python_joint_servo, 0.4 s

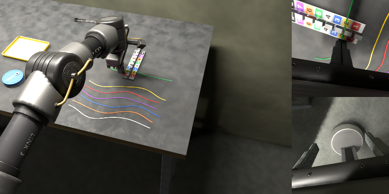R joints 131 0 -106 96 -69 39 -172, 457 0 992, 0 0 -100, 0 -100 0, 110. L joints -66 140 0 39 -31 57 71, 586 723 866, 10 12 -99, -65 -74 -15, 1. Torso joints 578. Camera 308 15 1602, 30 57 -77, 87 -49 -1
right.servo_j([2.286, 0.002, -1.852, 1.681, -1.205, 0.681, -3.009])
right.gripper.move(0.110)
left.servo_j([-1.155, 2.440, -0.004, 0.673, -0.546, 0.995, 1.246])
left.gripper.move(0.001)
torso.move(0.578)

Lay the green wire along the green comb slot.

right.servo_j([2.286, 0.001, -1.852, 1.679, -1.205, 0.681, -3.009])
left.servo_j([-1.064, 2.458, -0.020, 0.743, -0.589, 0.945, 1.228])
left.gripper.move(0.000)
